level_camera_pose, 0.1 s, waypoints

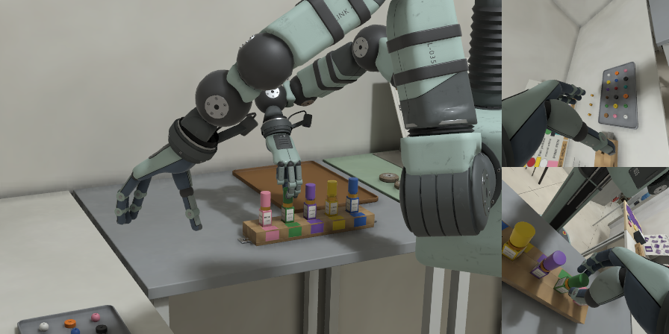R 82 546 1656, 0 100 1, 27 1 -96, 26, tips 12 20 104, 20 58 105, 5 58 106, -8 34 55. L -117 391 1060, 0 100 0, 92 0 -38, 81, tips 13 10 103, 18 -89 104, 3 -89 105, -11 -90 102. Base. Camera 1444, 0 29 96, 100 0 0
R520637664500600501527501404026t500500500i500500500m500500500r500500500 L471598515500600500592500462081t500500500i500500500m500500500r500500500 B500500500

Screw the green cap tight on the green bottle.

R521637664500600500574500433026i500499500
